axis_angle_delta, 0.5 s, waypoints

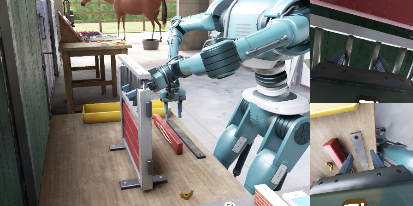R 260 -279 49, 0 13 -99, -100 0 0, 50. L 524 28 271, 94 -1 -34, 1 100 1, 79. Base. Camera 705 1036 552, -25 -92 -30, -96 27 -1

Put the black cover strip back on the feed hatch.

right position: 0.3 6.1 0.7; rotation: -1.00 -0.05 -0.02 3.2; gripper: 5.3
left position: 0.0 0.0 -2.2; rotation: 0.19 -0.90 -0.40 0.3; gripper: 4.0
base: 0.0 0.0 0.0
